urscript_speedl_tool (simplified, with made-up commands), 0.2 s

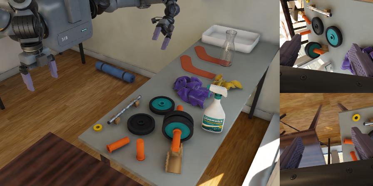R -372 498 772, 0 100 0, 59 0 81, 94. L 93 587 1265, -37 62 -69, 50 76 41, 94. Base. Camera 826, -2 59 81, 100 3 0

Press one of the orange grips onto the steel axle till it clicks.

right: speedl(in_tool([0.000, 0.000, 0.000, 0.00, 0.00, 0.00]), a=5)
right: rq_move(0)
left: speedl(in_tool([-0.058, -0.123, 0.281, 0.22, 0.25, 0.45]), a=5)
left: rq_move(0)
set_base([0.000, 0.000, 0.00])
